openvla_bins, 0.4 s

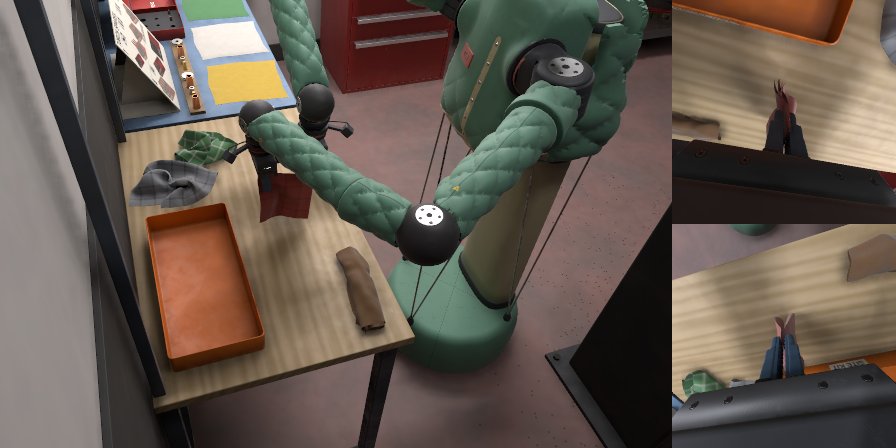R -68 -134 1503, -10 70 71, 31 70 -65, 5. L -178 -98 1490, 0 68 73, -31 -70 65, 5. Base. Camera 2011, 5 -69 -72

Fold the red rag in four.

125 149 107 128 128 128 16 125 149 106 128 128 128 0 128 128 128
